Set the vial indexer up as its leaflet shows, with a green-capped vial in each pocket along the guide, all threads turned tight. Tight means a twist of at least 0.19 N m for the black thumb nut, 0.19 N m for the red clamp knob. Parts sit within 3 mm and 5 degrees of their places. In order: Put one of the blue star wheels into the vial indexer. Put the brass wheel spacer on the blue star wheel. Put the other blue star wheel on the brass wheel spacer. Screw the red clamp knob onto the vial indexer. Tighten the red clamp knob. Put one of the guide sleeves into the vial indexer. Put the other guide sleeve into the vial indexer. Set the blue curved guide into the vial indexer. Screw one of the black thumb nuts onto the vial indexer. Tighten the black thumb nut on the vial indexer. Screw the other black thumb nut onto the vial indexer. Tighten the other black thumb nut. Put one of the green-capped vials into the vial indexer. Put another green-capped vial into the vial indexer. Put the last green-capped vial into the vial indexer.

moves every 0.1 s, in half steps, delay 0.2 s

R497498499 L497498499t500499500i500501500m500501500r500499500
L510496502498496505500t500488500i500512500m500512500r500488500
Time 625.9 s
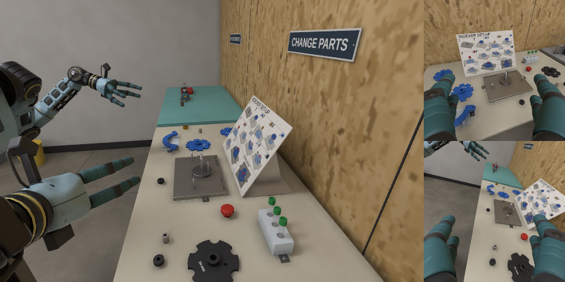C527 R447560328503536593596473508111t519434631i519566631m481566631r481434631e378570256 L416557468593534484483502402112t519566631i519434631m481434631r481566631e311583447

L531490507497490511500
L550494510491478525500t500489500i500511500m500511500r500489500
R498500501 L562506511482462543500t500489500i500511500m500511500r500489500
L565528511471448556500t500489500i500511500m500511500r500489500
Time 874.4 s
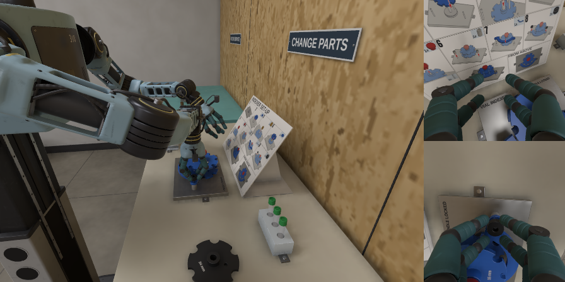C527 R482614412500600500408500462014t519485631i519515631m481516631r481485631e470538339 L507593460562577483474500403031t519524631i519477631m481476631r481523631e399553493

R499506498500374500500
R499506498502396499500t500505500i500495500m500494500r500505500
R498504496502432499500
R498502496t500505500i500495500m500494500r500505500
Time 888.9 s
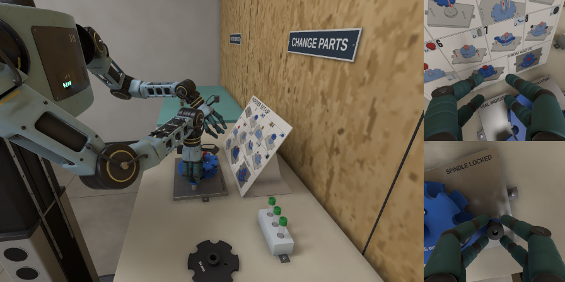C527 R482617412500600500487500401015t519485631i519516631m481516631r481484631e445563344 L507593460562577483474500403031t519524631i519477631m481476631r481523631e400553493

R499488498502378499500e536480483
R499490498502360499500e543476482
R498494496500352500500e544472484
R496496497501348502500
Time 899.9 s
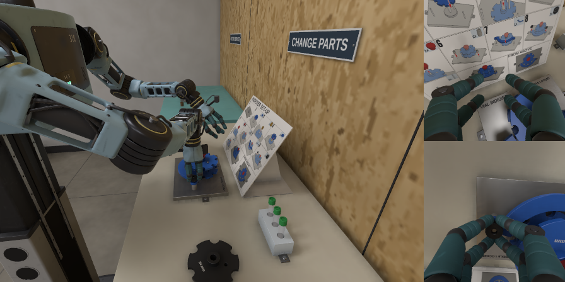C527 R482617412500600500480500598000t519493632i519509631m481508631r481493632e466546338 L507593460562577483474500403031t519524631i519477631m481476631r481523631e400553493

R499500498500590500500t500509495i500488494m500486493r500514493
R499500498500616500500t500512493i500483491m500482490r500519490
R499500498500634500500t499514493i500481490m500479489r500521488
R499498498500640500500
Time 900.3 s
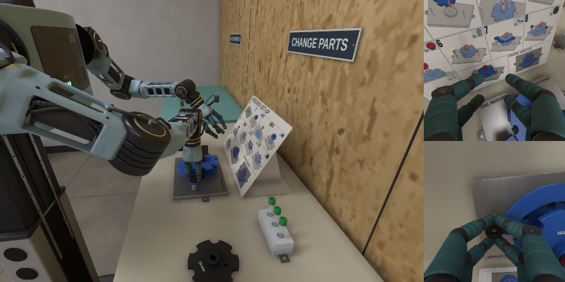C527 R482617412500600500509500600000t519494631i519506631m481506631r481494632e464548338 L507593460562577483474500403031t519524631i519477631m481476631r481523631e400553493

R499498498500644500500e480522501
R499498498500644500500
R499498498499646498500r500519489
R497500499499646498500r500518490
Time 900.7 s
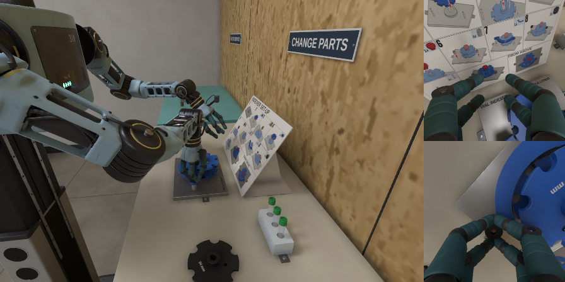C527 R482617412500600500573500568000t519495631i519505630m481503630r481497631e461552339 L507593460562577483474500403031t519524631i519477631m481476631r481523631e400553493

R497500499499646498500r500520489
R497500499500646500500e474524507
R497500499500644500500r500519489
R497500499500644500500r500518489
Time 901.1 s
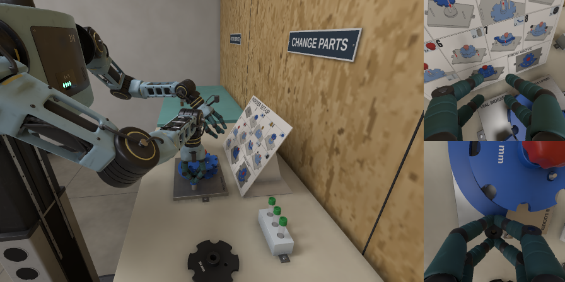C527 R482617412500600500600500507000t519495631i519505630m481503630r481497631e458555339 L507593460562577483474500403031t519524631i519477631m481476631r481523631e400553493

R500500500499644498500r500519489
R500500500499646498500r500518489
R500500500499646498500
R500500500499642498500e467518515
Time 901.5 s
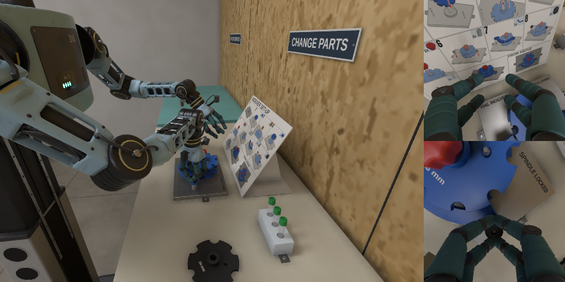C527 R482617412499600500577501436000t519495631i519505630m481504631r481497631e453559341 L507593460562577483474500403031t519524631i519477631m481476631r481523631e400553493

R500500500499624498500r500518489
R499500498499602498500r500518490
R499500498499566498500
Rr500517490
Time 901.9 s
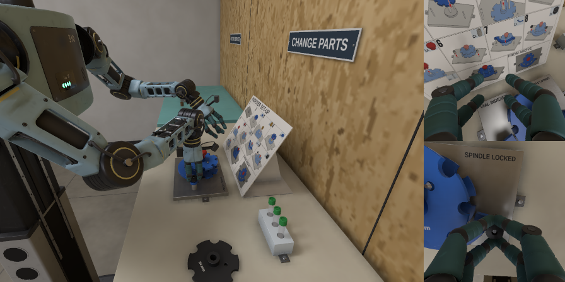C527 R482617412500600500513500401000t519495631i519505630m481506632r481498630e448562343 L506593460562577483474500403031t519524631i519477631m481476631r481523631e400553493

R499500498500516500500t500514493
hold
hold
hold
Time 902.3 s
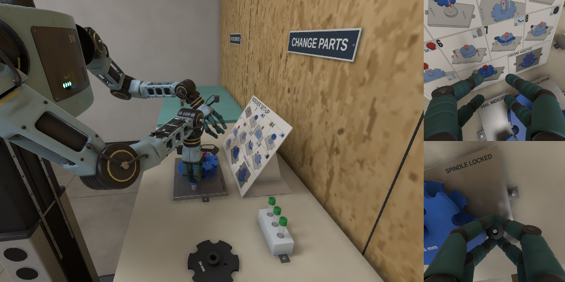C527 R482617412500600500484500401000t519495631i519505630m481508632r481498630e446563344 L507593460562577483474500403031t519524631i519477631m481476631r481523631e400553493

hold
Rt500508496i500489494m500484491r500510494
Rt500498498i500501498m500497496r500497498
Rt500491500i500509500m500506498r500488500
Rt500491500i500510501m500506499r500487501
Ri500510502
